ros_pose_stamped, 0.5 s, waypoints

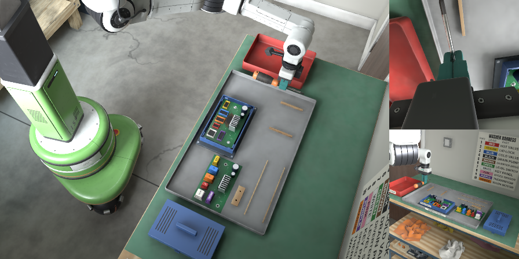R 889 147 84, 0 0 -100, -20 -98 0, 5. Base. Camera 770 -750 1187, -13 49 -86, 97 24 -1
pose: {position: {x: 0.8890, y: 0.1467, z: 0.0840}, orientation: {x: 0.995, y: -0.100, z: 0.002, w: 0.000}}
gripper: {position: 0.0052}
base: {forward: 0.0000, left: 0.0000, turn_left: 0.000}

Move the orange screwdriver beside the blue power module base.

pose: {position: {x: 0.8758, y: 0.1151, z: 0.0924}, orientation: {x: 0.979, y: 0.204, z: -0.002, w: 0.000}}
gripper: {position: 0.0000}
base: {forward: 0.0002, left: -0.0002, turn_left: 0.000}
